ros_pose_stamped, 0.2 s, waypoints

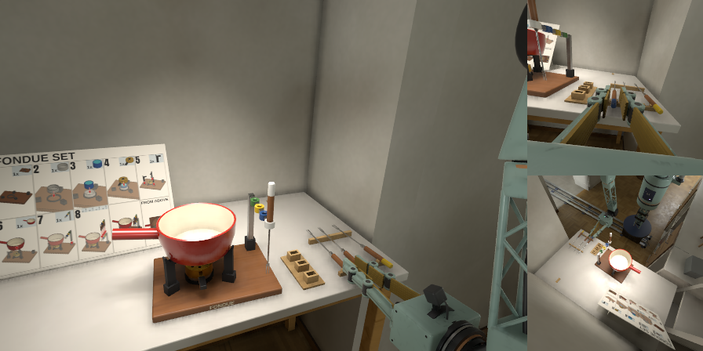R 898 -206 768, 100 0 -9, 0 -100 0, 23. Camera 462 223 1200, 87 -36 -34, -37 -93 3
pose: {position: {x: 0.8980, y: -0.2062, z: 0.7680}, orientation: {x: 0.738, y: 0.000, z: 0.675, w: 0.001}}
gripper: {position: 0.0233}

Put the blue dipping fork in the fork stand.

pose: {position: {x: 0.8974, y: -0.2066, z: 0.7493}, orientation: {x: 0.738, y: -0.001, z: 0.675, w: 0.002}}
